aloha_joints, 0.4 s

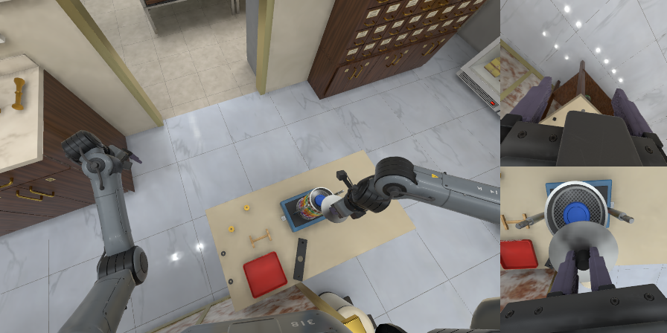R joints 71 74 -101 130 -71 -22 -60, 289 -328 321, 0 0 -100, 39 -92 0, 21. L joints 20 14 9 87 26 -112 16, 509 431 332, 0 0 -100, 81 -58 0, 94. Torso joints 645. Base. Camera 216 -6 1012, 36 -4 -93, -11 -99 0
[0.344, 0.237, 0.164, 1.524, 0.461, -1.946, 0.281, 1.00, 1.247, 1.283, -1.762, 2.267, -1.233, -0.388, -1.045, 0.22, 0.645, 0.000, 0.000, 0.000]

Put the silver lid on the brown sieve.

[0.344, 0.236, 0.165, 1.524, 0.461, -1.946, 0.280, 1.00, 1.238, 1.134, -1.736, 2.128, -1.241, -0.362, -1.025, 0.00, 0.645, 0.000, 0.000, 0.000]
